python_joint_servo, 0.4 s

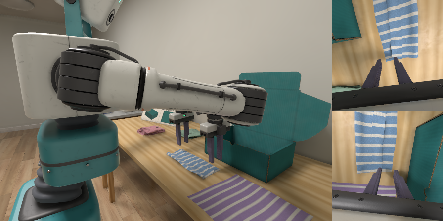R joints 79 21 -89 78 -103 82 -31, 544 -97 56, 8 0 -100, 100 -4 8, 36. L joints 79 26 -88 81 -103 83 -34, 541 128 57, 8 0 -100, -100 0 -8, 36. Torso joints 374. Base. Camera 3 -558 405, 52 83 -20, 85 -53 0
right.servo_j([1.385, 0.374, -1.556, 1.354, -1.797, 1.432, -0.539])
right.gripper.move(0.036)
left.servo_j([1.376, 0.459, -1.542, 1.414, -1.806, 1.440, -0.601])
left.gripper.move(0.036)
torso.move(0.374)
base.move(0.000, 0.000, 0.000)

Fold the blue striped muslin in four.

right.servo_j([1.366, 0.453, -1.564, 1.550, -1.784, 1.466, -0.443])
right.gripper.move(0.039)
left.servo_j([1.356, 0.517, -1.549, 1.588, -1.794, 1.476, -0.482])
